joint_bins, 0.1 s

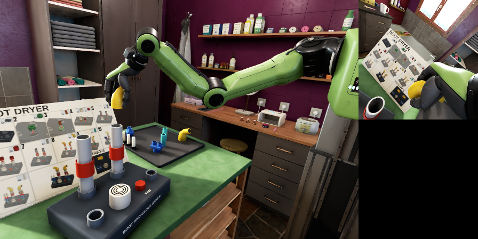R joints 51 38 73 -101 41, 588 -533 278, 0 0 -100, 42 -91 0, 36, tips 16 21 124, 22 73 125, 4 71 125, -12 66 122. Torso joints 767. Base. Camera 837 84 431, -62 -73 -30, -78 63 7

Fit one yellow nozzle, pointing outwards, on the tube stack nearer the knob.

129 127 127 129 128 55 128 128 128 128 128 128 128 128 128 128 128 128 128 122 128 136
